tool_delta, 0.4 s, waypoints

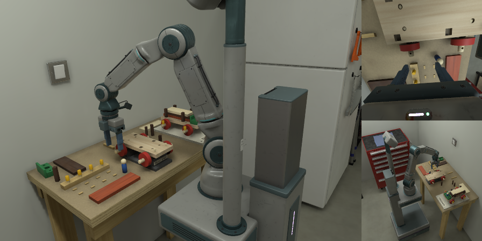R -292 473 1027, 1 100 0, 75 0 -66, 69. Base. Camera 575, -2 35 94, 100 5 0

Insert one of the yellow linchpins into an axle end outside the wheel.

R449466531501499501500
